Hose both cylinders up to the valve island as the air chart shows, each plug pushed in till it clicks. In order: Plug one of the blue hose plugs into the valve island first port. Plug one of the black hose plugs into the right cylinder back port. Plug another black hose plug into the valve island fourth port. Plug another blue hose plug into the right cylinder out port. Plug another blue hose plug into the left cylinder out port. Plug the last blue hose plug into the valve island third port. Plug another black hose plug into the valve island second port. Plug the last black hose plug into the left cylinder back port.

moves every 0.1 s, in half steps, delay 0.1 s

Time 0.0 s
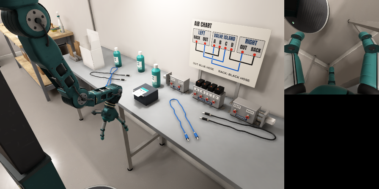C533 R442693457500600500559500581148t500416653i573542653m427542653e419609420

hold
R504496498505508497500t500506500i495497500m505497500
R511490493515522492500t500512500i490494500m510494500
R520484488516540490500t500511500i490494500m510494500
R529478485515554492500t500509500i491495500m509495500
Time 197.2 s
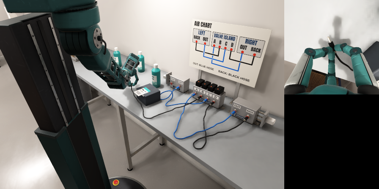C533 R466665535500599513552511415004t500494649i515509652m494503648e460610448

R416476425500542500500
R427474420498540501500
R464464413498532501500
R503454410498526501500
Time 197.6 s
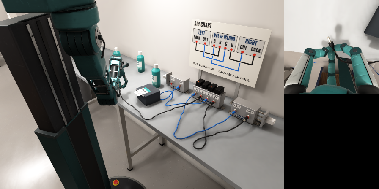C533 R448658518504599513523512403004t500494649i515509652m494503648e449621427

R543450417498516501500
R569452426497510499500
R582452433497508499500
R583452435497508499500
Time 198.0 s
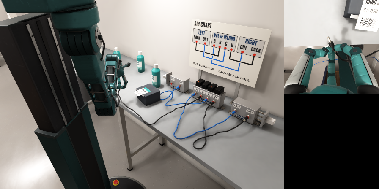C533 R456649503505599513513512402004t500494649i515509652m494503648e451624419

R584452437497508499500
R588454441497510499500
R598464459498514501500
R607476481498514501500
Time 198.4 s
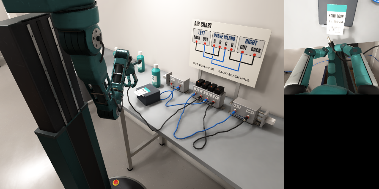C533 R473639489506599512506512401004t500494649i515509652m494503648e455625415

R608494513497514499500
R605510538499512498500
R600518553499510498500
R598522558499508498500
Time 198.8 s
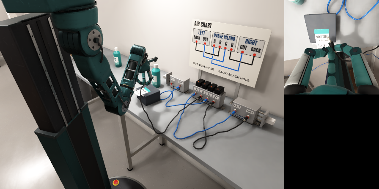C533 R495637491506599511496511401004t500494649i515509652m494503648e463622422

R598522558
R596524559501506497500
R588526569502508499500
R572532578502512499500
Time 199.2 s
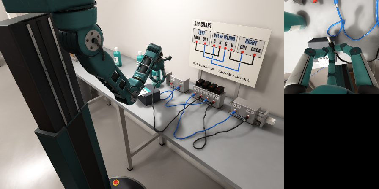C533 R516642502507599510491511401004t500494649i515509652m494503648e474615432

R542540580503516497500
R515550572503518497500
R503560549503514497500
R505564526
